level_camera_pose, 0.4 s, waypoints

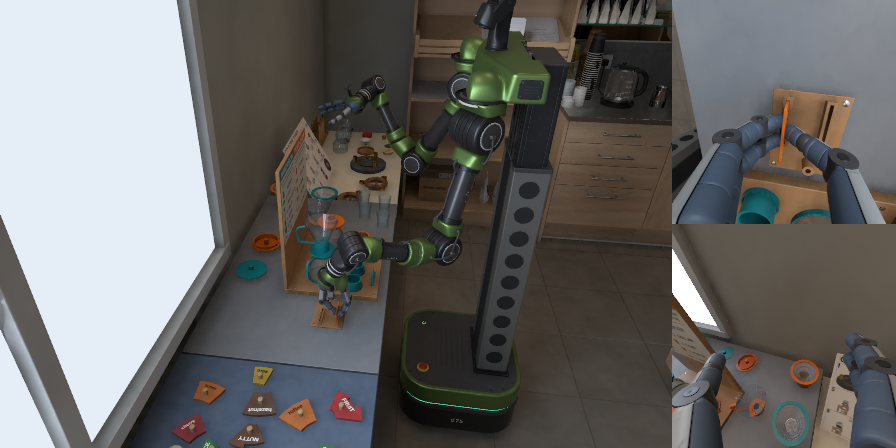R -39 678 1914, -91 34 -25, -27 0 96, 126, tips 0 -75 146, 12 74 147, -12 74 147. L -4 1034 1196, 11 99 -1, -98 11 15, 0, tips 0 7 145, 12 -7 146, -12 -8 146. Base. Camera 1075, 0 52 85, 100 1 0
R490669728409534475473500596126t500500500i500500500m500500500 L499758549511599499402511515000t500500500i500500500m500500500 B500500500

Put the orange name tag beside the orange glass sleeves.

L514752542508600501400508496000t500489494i500511495m500508496
